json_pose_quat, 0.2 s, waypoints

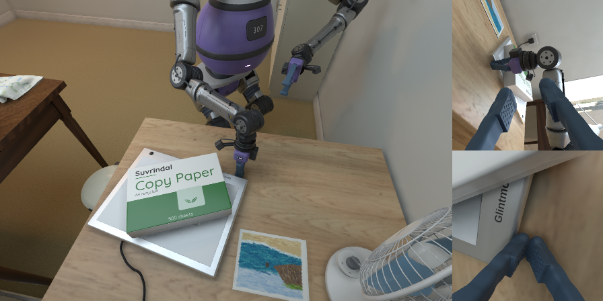R 595 -408 639, 14 -20 -97, -56 79 -24, 0. L 477 -116 809, 47 -88 -10, 4 -9 99, 29. Camera 891 -687 1298, -49 36 -80, 58 82 1
{"right": {"position": [0.595, -0.408, 0.639], "rotation": [0.038, -0.299, 0.946, -0.117], "gripper": 0.000}, "left": {"position": [0.477, -0.116, 0.809], "rotation": [0.649, 0.721, 0.179, 0.164], "gripper": 0.029}}

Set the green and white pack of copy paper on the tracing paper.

{"right": {"position": [0.607, -0.428, 0.635], "rotation": [0.036, -0.286, 0.949, -0.127]}, "left": {"position": [0.478, -0.117, 0.808], "rotation": [0.648, 0.721, 0.180, 0.164]}}
